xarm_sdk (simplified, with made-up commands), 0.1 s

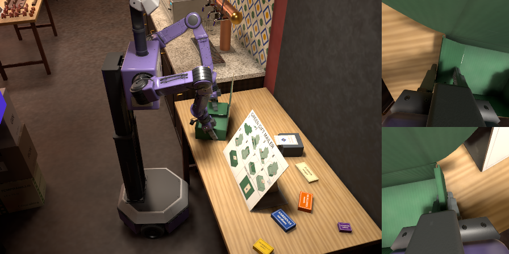R 426 -118 25, 44 -7 -90, -15 -99 0, 14. L 448 126 68, 18 -4 -98, -15 -99 1, 43. Base. Camera 301 -1591 1279, -1 78 -62, 100 -1 -3
right.set_servo_cartesian([426.1, -118.3, 25.5, 179.8, -26.3, -8.6])
right.set_gripper_position(126)
left.set_servo_cartesian([448.2, 125.7, 67.8, 179.4, -10.8, -8.6])
left.set_gripper_position(385)
base.move(0.0, 0.0, 0.0)

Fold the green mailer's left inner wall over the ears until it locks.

right.set_servo_cartesian([427.5, -117.7, 21.0, 179.9, -26.7, -8.4])
right.set_gripper_position(109)
left.set_servo_cartesian([456.5, 124.7, 51.2, 180.3, -19.7, -8.8])
left.set_gripper_position(358)
